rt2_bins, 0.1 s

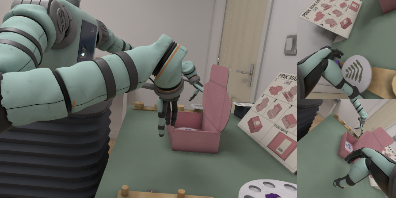R 374 -266 934, 3 7 -100, 34 94 7, 59, tips 12 3 105, 18 75 106, 4 76 106. L 610 381 858, 3 -2 -100, -80 60 -3, 81, tips 13 25 95, 18 -103 96, 3 -103 97. Base. Camera 324 -799 1117, 0 98 -21, 100 1 8

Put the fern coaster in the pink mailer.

0 128 128 128 128 128 128 67 128 128 128 128 128 128 128 128 128 128 128 123 128 128 128 0 128 128 128 128 128 128 128 128 128 128 128 128
